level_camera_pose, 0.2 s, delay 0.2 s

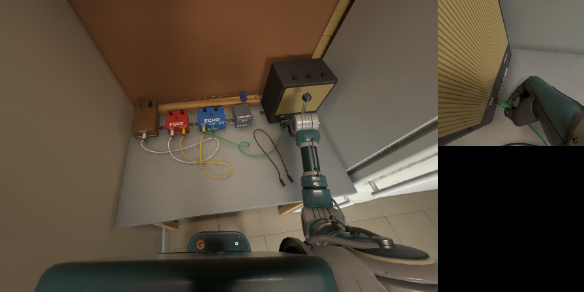R 311 630 495, -41 72 56, 90 43 11, 1, tips 15 35 124, 16 57 125, 7 44 63, -10 42 57, -22 42 51. Base. Head -1 59. Camera 669, 0 86 51, 100 0 0
R578657374459572556590543511001t500500500i500500500m500500500r500500500l500500500 B500500500 E500500

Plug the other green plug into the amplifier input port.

R577657376459571556590543512000t505528487i505473486
